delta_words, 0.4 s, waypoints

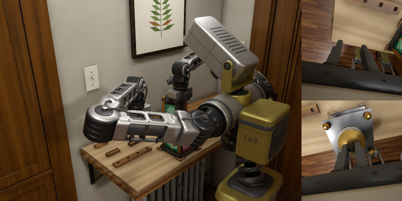R 120 508 1092, 0 100 0, 74 0 67, 15. L -64 516 918, 0 100 0, 74 0 67, 40. Base. Camera 702, -1 37 93, 100 2 0

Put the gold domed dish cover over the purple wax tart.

R left 1 down 3 near 1 tipaway 0 close 5 L right 0 B500500500
